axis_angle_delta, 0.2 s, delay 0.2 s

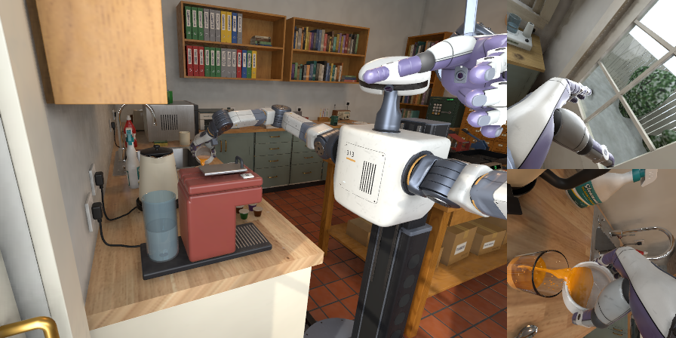R 467 -613 147, -26 -46 -85, 87 -50 0, 81, tips 16 2 124, 21 99 126, 4 95 126, -12 94 122, -27 94 108. L 520 412 486, 96 -12 -25, -11 -99 4, 96, tips 15 12 123, 21 -106 124, 4 -106 125, -13 -107 122, -28 -104 102. Base. Camera 770 593 478, -40 -86 -31, -91 41 3

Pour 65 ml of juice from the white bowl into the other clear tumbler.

right position: -0.1 0.0 0.3; rotation: 0.86 -0.51 0.00 15.5; gripper: 6.6; thumb: 0.1 4.4 -0.7; index: -0.1 -1.3 0.2; middle: 0.0 -1.4 0.0; ring: 0.0 0.0 0.0; little: 0.0 0.1 -0.1
left position: -0.1 0.0 0.0
base: 0.0 0.0 0.0
